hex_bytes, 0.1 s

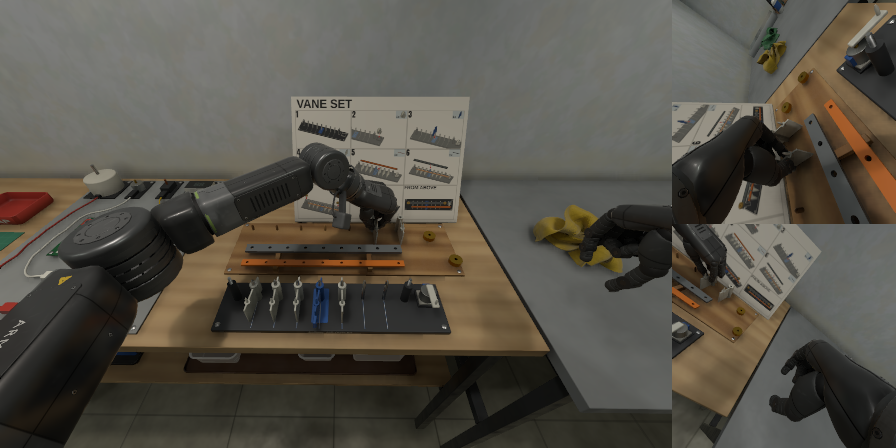R 380 293 231, 1 100 0, 1 0 100, 21, tips 15 21 124, 15 72 125, 6 43 74, -10 40 66, -21 39 59. L 93 405 445, 5 96 27, -99 8 -9, 0, tips 15 -39 124, 17 -52 125, 7 -44 73, -10 -41 65, -21 -39 59. Base. Head 0 32. Camera 1265, 0 67 74, 100 0 0

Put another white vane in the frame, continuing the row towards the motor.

800800800800800800C738008008008008008008008008008008008008008008007DC7F677F800800800FFF8008008008008008008007FF7EA8008007EF8028007EF800800800800800
